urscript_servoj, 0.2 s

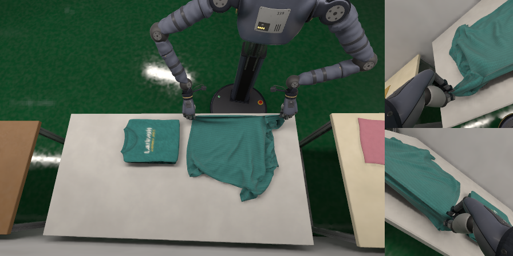R joints 34 62 -98 92 134 24 -52, 403 -315 852, 12 12 -99, 97 21 14, 0, tips 16 45 125, 22 57 127, 3 48 126, -13 47 122, -28 48 109. L joints 17 52 -80 119 -13 -74 101, 327 207 904, 0 -1 -100, -97 -24 1, 0, tips 16 -39 125, 22 -53 126, 4 -49 125, -13 -47 122, -27 -49 109. Torso joints 924. Base. Camera 909 -145 2107, -32 -12 -94, -19 98 -6
servoj([0.5931, 1.0900, -1.7084, 1.6064, 2.3321, 0.4223, -0.9050]) # right
rq_move(255) # right
set_thumb([0.016, 0.045, 0.125]) # right
set_index([0.022, 0.057, 0.127]) # right
set_middle([0.003, 0.048, 0.126]) # right
set_ring([-0.013, 0.047, 0.122]) # right
set_little([-0.028, 0.048, 0.109]) # right
servoj([0.2939, 0.9057, -1.3996, 2.0740, -0.2187, -1.2891, 1.7548]) # left
rq_move(255) # left
set_thumb([0.016, -0.039, 0.125]) # left
set_index([0.022, -0.053, 0.126]) # left
set_middle([0.004, -0.049, 0.125]) # left
set_ring([-0.013, -0.047, 0.122]) # left
set_little([-0.027, -0.049, 0.109]) # left
set_torso([0.924])
set_base([0.000, 0.000, 0.0000])

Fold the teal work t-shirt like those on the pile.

servoj([0.5921, 1.0934, -1.7066, 1.6034, 2.3283, 0.4221, -0.9019]) # right
set_thumb([0.021, 0.083, 0.102]) # right
set_index([0.019, 0.030, 0.115]) # right
set_middle([0.005, 0.037, 0.119]) # right
servoj([0.2991, 0.9325, -1.4236, 2.1126, -0.2439, -1.2537, 1.6985]) # left
set_thumb([0.021, -0.081, 0.102]) # left
set_index([0.018, -0.028, 0.114]) # left
set_middle([0.005, -0.040, 0.119]) # left
